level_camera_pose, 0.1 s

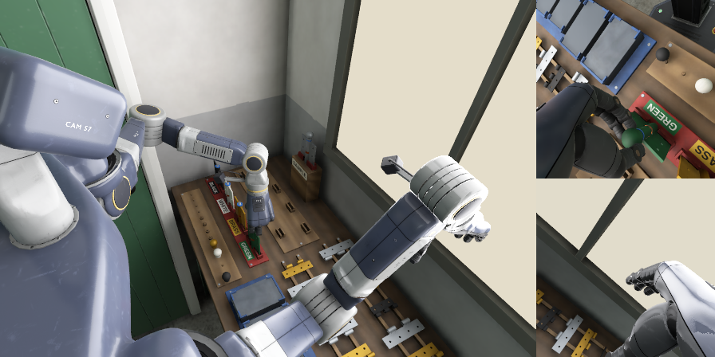R 315 491 377, 0 100 0, 83 0 55, 96, tips 15 -12 123, 21 106 124, 4 106 125, -13 107 122, -28 104 102. L -45 762 661, -7 91 40, -15 -41 90, 16, tips 21 -30 124, 23 -63 125, 5 -60 125, -10 -43 56, -22 -41 51. Base. Camera 1749, 0 66 75, 100 0 0
R579623344500600500583500555096t500500500i500500500m500500500r500500500l500500500 L489691415493591540485459590016t500500500i500500500m500500500r500500500l500500500 B500500500

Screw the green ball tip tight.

L488691415501591541504459591002t494469487i498518493m500512493l501501501
